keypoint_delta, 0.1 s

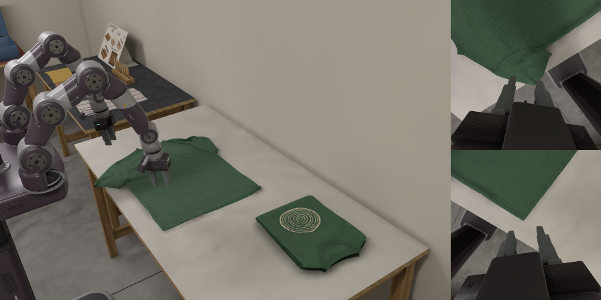R -295 926 1389, 6 99 8, 98 -5 -21, 39. L -570 929 1754, 9 100 2, -23 4 -97, 36. Base. Camera 1137, -3 50 87, 100 6 0

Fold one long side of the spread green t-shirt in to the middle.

R500522500493499487496500504 L497522493486499499502500493 B500500500
